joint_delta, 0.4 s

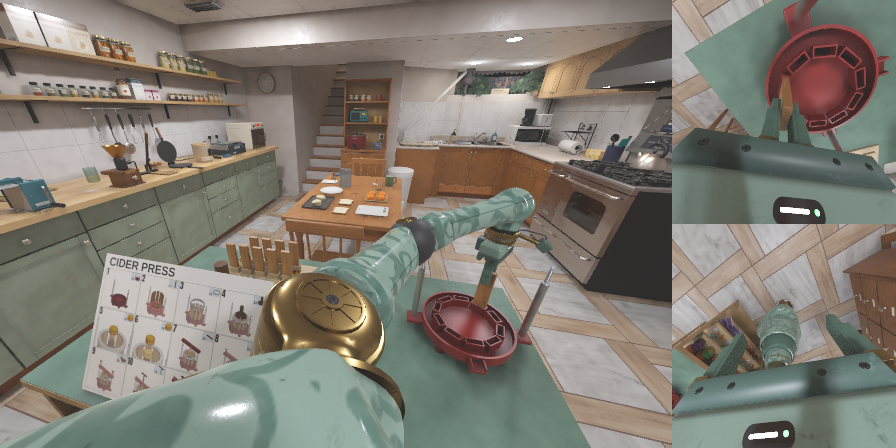R joints 151 93 -120 131 -129 141 -159, 298 -395 270, 0 1 -100, -57 -82 -1, 110. L joints 78 57 -55 48 111 -121 -27, 516 588 150, 0 0 -100, -81 -58 0, 11. Torso joints 344. Base. Head 86 25. Camera 70 92 563, 6 90 -43, 100 -7 0

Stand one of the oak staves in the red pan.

L486501502502492518490489 E500500
